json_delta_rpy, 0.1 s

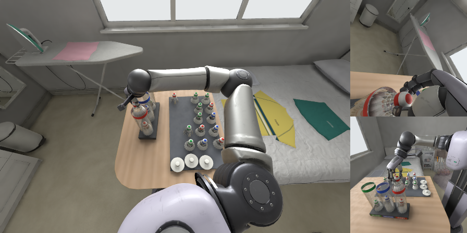R 495 25 320, 0 0 -100, 92 39 0, 21, tips 13 19 105, 20 52 106, 5 53 105, -9 34 53. Base. Head -21 57. Camera 116 -26 734, 50 -19 -84, -36 -93 0

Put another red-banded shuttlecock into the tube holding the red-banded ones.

{"arm": {"position": {"x": 0.0, "y": 0.0, "z": -10.7}, "grip": 0.08}}
